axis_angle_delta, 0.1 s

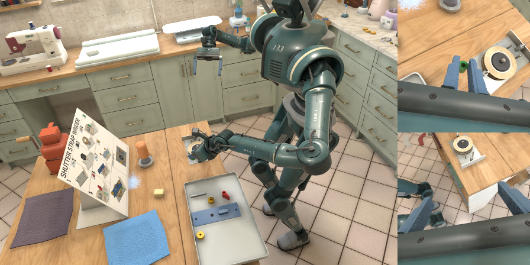R 352 -244 229, 29 68 -68, 95 -29 11, 110. L 512 168 94, 55 -54 -64, -70 -72 0, 15. Base. Camera 548 1052 880, -7 -79 -61, -98 18 -13

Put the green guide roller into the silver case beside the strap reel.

right position: 0.0 0.0 0.0
left position: -0.5 -1.9 0.1; rotation: 0.00 0.00 -1.00 5.0; gripper: 0.8
